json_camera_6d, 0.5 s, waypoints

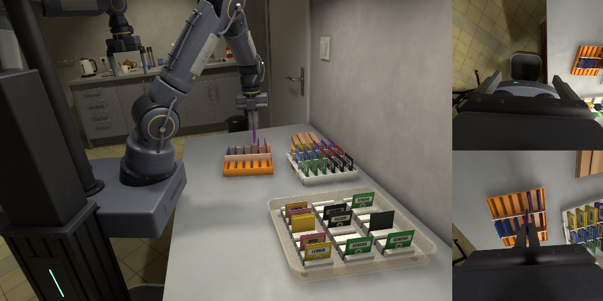R 105 -93 1033, 11 91 41, 98 -2 -21, 5. L -354 -291 1013, 10 90 41, 99 -4 -17, 110. Base. Camera 500, -11 -90 -41
{"right": {"position": [0.105, -0.093, 1.033], "rotation": [0.181, -0.425, 0.887, 0.978, -0.019, -0.209], "gripper": 0.005}, "left": {"position": [-0.354, -0.291, 1.013], "rotation": [0.135, -0.424, 0.895, 0.985, -0.037, -0.166], "gripper": 0.110}, "base": [0.000, 0.000, 0.000]}

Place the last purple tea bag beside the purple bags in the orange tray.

{"right": {"position": [0.093, -0.106, 1.069], "rotation": [0.088, -0.421, 0.903, 0.990, -0.062, -0.125], "gripper": 0.006}, "left": {"position": [-0.354, -0.291, 1.014], "rotation": [0.135, -0.425, 0.895, 0.985, -0.038, -0.167], "gripper": 0.110}, "base": [0.000, 0.000, 0.001]}
